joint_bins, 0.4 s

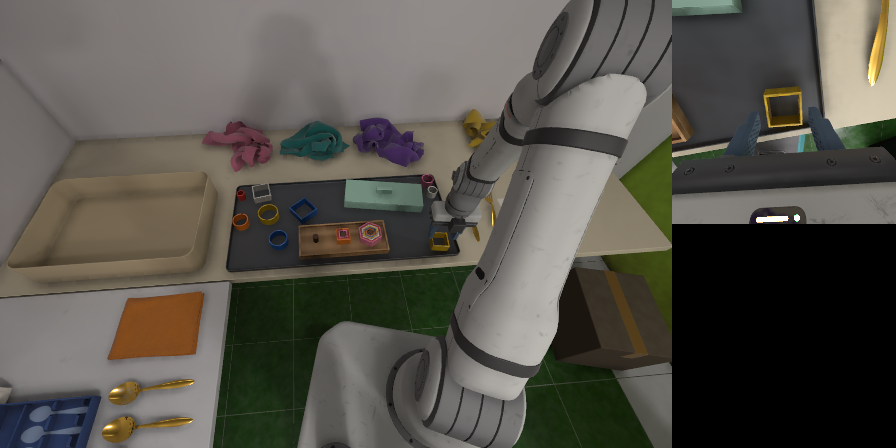R joints 7 35 126 0 19 -15, 475 -53 857, 0 0 -100, 14 -99 0, 56. Torso joints 540. Camera -7 163 1559, 55 10 -83, 18 -98 0

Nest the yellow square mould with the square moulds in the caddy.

128 141 127 128 117 128 129 128
